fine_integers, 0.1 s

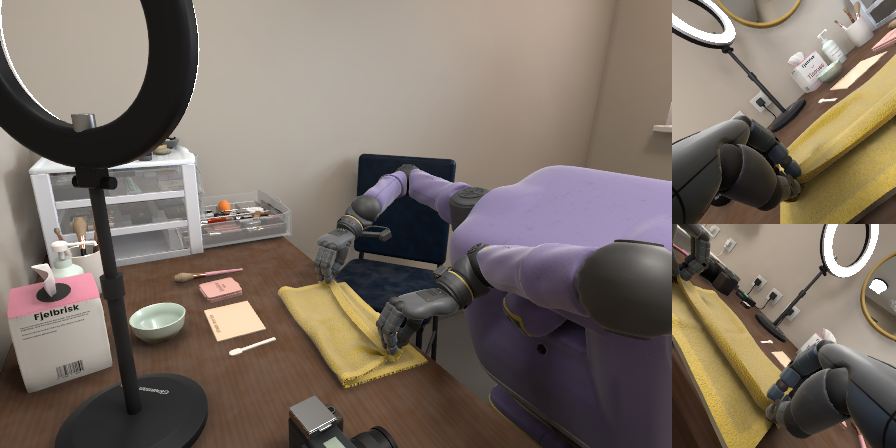R 520 -336 33, 39 16 -91, 84 33 42, 0, tips 18 31 106, 26 45 106, 7 45 106. L 538 -60 32, 42 -4 -91, -90 6 -42, 0, tips 17 -32 106, 26 -44 107, 7 -44 107. Camera 894 401 420, -45 -84 -30, -88 47 1
51979,-33624,3326,16012,23596,5292,0,1841,3063,10582,2632,4459,10638,718,4456,10637,53847,-5975,3188,-19227,20538,-4626,0,1662,-3218,10620,2632,-4438,10692,718,-4439,10693

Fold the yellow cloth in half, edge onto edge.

51995,-33684,3313,16001,23604,5277,0,1841,4763,9882,2632,3759,10138,718,4356,10437,53864,-5938,3201,-19220,20537,-4605,0,1862,-4918,9820,2632,-3638,10092,718,-4239,10393
